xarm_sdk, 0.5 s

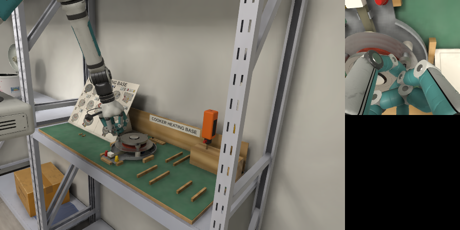R 534 27 88, 21 -16 -96, 86 50 11, 5, tips 0 -6 133, -14 5 114, 8 10 134, -7 10 134, 21 7 88. Base. Camera -56 -703 451, 77 58 -28, 62 -78 6
arm.set_servo_cartesian([534.3, 26.9, 88.0, 173.7, 14.1, 118.4])
arm.set_gripper_position(25)
arm.move_thumb(0.0, -6.0, 133.4)
arm.move_index(-13.6, 4.6, 113.7)
arm.move_middle(7.6, 9.6, 133.7)
arm.move_ring(-7.2, 10.5, 134.1)
arm.move_little(21.3, 7.1, 87.5)
base.move(0.0, 0.0, 0.0)

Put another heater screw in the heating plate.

arm.set_servo_cartesian([535.6, 26.5, 85.5, 173.6, 14.1, 118.3])
arm.set_gripper_position(0)
arm.move_thumb(0.0, -3.8, 131.0)
arm.move_index(-15.7, 5.4, 110.1)
arm.move_middle(6.1, 7.8, 132.2)
arm.move_ring(-5.5, 8.3, 132.3)
arm.move_little(20.6, 6.3, 91.2)
